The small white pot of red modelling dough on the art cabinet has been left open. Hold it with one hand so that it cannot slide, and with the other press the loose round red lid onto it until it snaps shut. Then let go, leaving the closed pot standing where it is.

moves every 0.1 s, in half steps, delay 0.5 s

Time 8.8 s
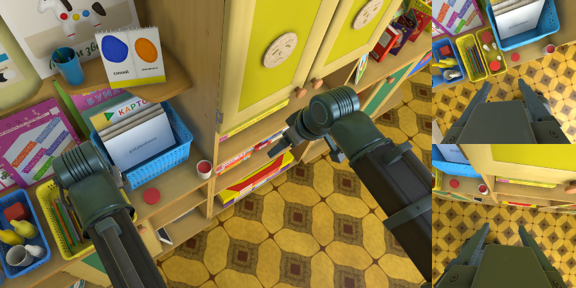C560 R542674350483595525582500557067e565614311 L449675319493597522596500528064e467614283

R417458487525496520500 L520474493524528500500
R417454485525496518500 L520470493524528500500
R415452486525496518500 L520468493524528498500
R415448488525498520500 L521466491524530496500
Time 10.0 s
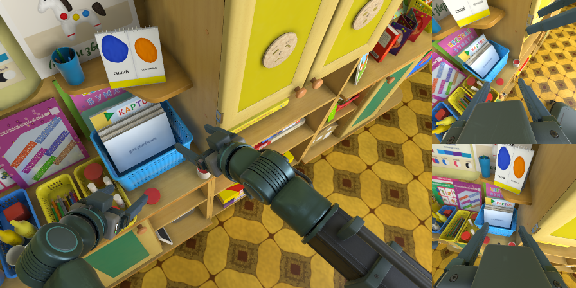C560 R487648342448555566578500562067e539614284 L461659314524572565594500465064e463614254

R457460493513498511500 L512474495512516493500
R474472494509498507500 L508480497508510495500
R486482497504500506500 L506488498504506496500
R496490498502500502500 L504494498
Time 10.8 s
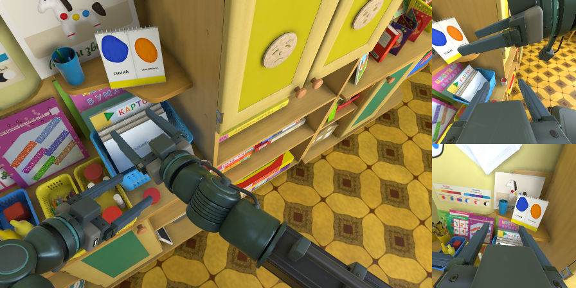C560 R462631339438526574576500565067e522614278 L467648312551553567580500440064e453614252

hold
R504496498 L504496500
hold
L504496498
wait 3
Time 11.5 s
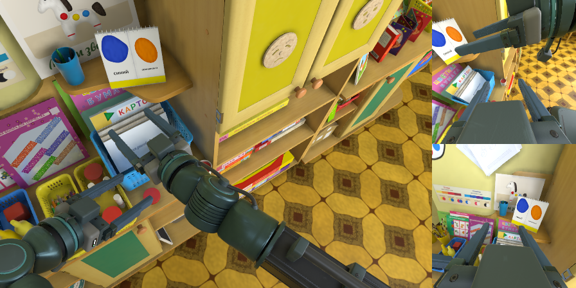C560 R462631339437526574576500565067e523614278 L467648312552553567580500439064e453614252

R504500500 L502500500
R504506500e502510502 L502508500e500510500
R502514500e500518500 L502514500e500518500
R502520498e500524500 L502520498e500524500
R502526498e500530500 L502528498e500530500
R502532498e500538500 L502534498e500538500
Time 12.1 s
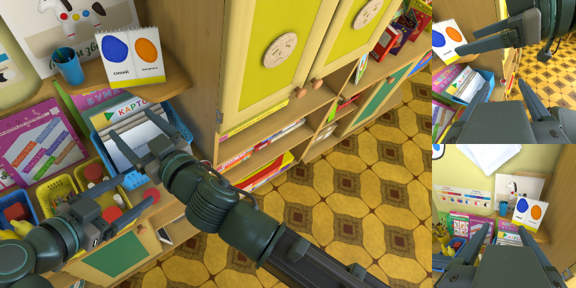C560 R462631338437526574576500565067e523614278 L467647312552553567580500439064e453614252

R502540500e498540502 L502540500e500540500
R502546500e498544502 L502546500e500544502
R502550498e498546502 L502552500e502546502
R502552498e498544502 L502552498e502544502
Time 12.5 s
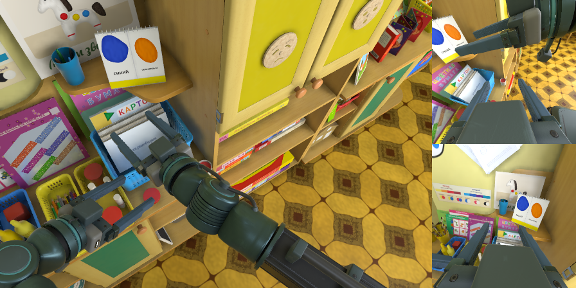C560 R463635339437526574576500565067e523619278 L467652312552553567580500439064e453619252

R502550498e498544502 L502550498e502544502
R502548500e500544502 L502548498e500544502
R502548500e500544502 L502550500e500544502
R502546500e500544502 L502548500e500544502
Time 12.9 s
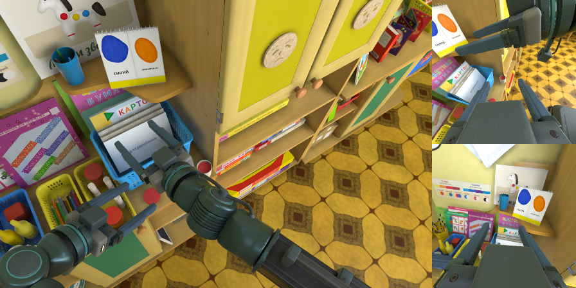C560 R462644339438527573576500565067e523628278 L467661312551553567580500439064e453628252

R502544498e500544500 L502546500e500544500
R502544498e500544500 L502544498e500544500
R502548498e500544502 L502548498e500544500
R502546500e500544502 L502546498e500544500
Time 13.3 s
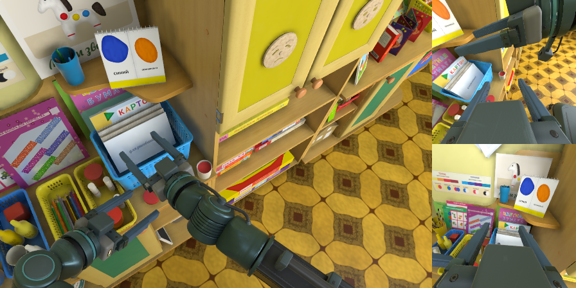C560 R462655339438528573576500565067e523638278 L467672312551554567580500439064e453638252

R502544500e500544502 L500546500e500544500
R502546498e500544500 L500548498e500544500
R502546498e500544500 L502548498e502544500
R502548498e498544502 L502548498e502544500
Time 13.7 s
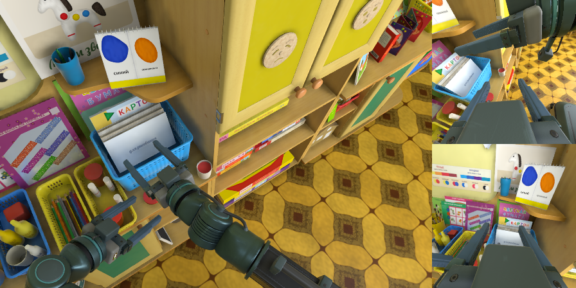C560 R462665338438527573576500565067e523648278 L468681312551554567580500439064e453648252

R502548500e498544502 L502550500e502544502
R500544500e500544502 L502546500e500544502
R500544500e500544500 L502546500e500544500
R502546498e500544500 L502548498e500544500
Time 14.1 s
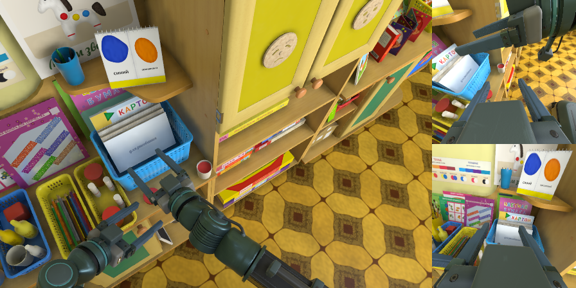C560 R463675338438528573576500565067e523658278 L467692312551554567580500439064e453658252

R502548498e500544500 L502548498e500544500
R502546498e500544500 L502548500e500544502
R502546500e500544502 L500548500e500544502
R502546500e500544502 L500546500e500544500
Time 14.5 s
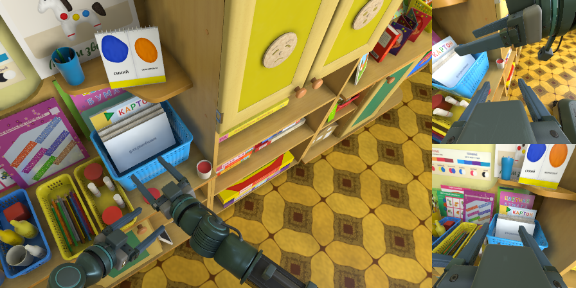C560 R462685339438527573576500565067e522668278 L467702312551554567580500439064e453668252

R502544500e500544500 L502546498e500544500
R502546498e500544500 L502548498e502544500
R502548498e500544500 L502548500e502544502
R500548498e498544502 L500548500e500544502
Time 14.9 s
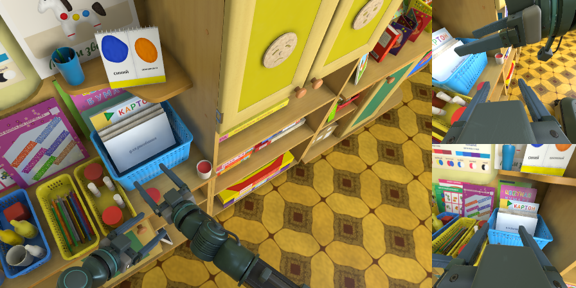C560 R462695338438528573576500565067e523678278 L468712312551555567580500439064e453678252

R500546500e500544502 L502546500e500544500
R502546500e500544502 L502548498e502544500
R502546500e500544500 L502548498e502544500
R502546498e500544500 L500548500e500544500
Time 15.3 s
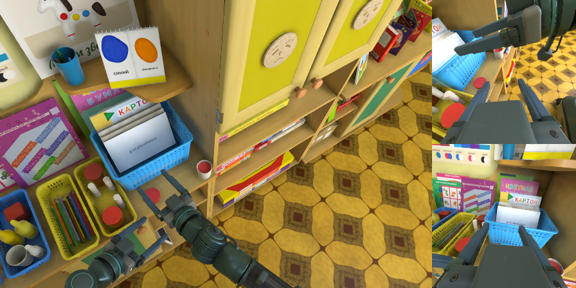C560 R463705338438528573576500565067e523689278 L467722312551554567580500439064e453689252

R502544498e500544500 L500546500e500544500
R502542500e500544500 L502544500e500544500
R500538500e500544500 L502540498e500544498
R500534500e500542500 L502534498e498542496
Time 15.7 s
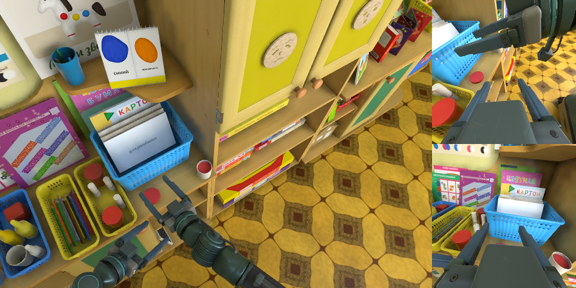C560 R463715339438528573576500565067e523698278 L468732312551554567580500439064e453698252

R502524498e502532500 L502526500e500532498
R502516498e502522500 L502516500e500522500
R502508498e500512500 L500508500e500512500
R500502500e500506500 L500504498e500506500
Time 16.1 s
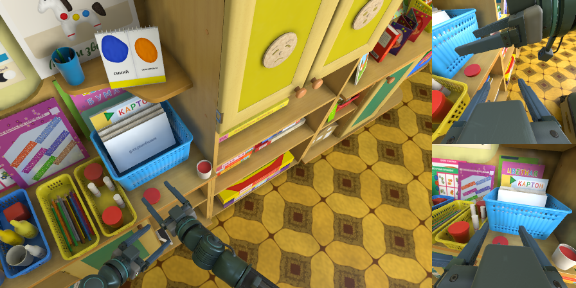C560 R463724339438527573576500565067e523709278 L468741312551554567580500439064e453709252

hold
hold
L502496500
hold
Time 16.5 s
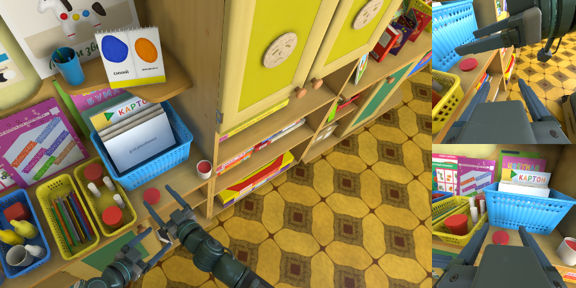C560 R463730338437526574576500565067e523714278 L468747312552553567580500439064e453714252

R502498498
R502504498e500508500 L500504500e500508500
R502516500e500520500 L500516500e500520500
R502528500e500532500 L502528500e500532500
R502528500e500532500 L502528500e502532500
R500516498e500520500 L502518498e500520500
